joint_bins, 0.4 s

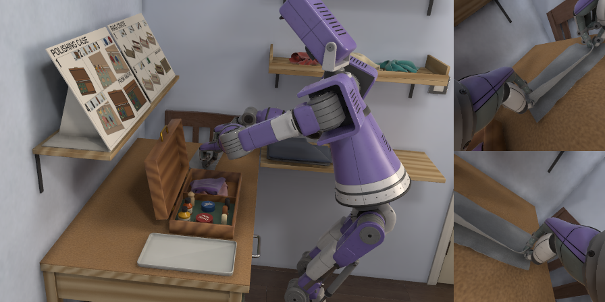R joints 43 33 -17 83 29 -47 9, 603 -294 23, 20 1 -98, 98 6 20, 0, tips 14 42 123, 21 51 124, 6 45 63, -10 43 56. L joints 83 7 -95 77 12 -67 88, 564 -86 24, 21 -1 -98, -98 7 -21, 0, tips 16 -43 122, 22 -52 124, 6 -45 63, -10 -43 55. Torso joints 463. Base. Camera -147 1474 826, 34 -85 -39, -92 -39 5

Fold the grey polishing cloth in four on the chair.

129 129 127 130 129 121 129 5 126 110 134 125 147 135 128 127 136 128 127 135 129 129 130 130 136 126 123 9 126 146 134 125 111 135 128 128 135 128 131 135 128 128 128 128
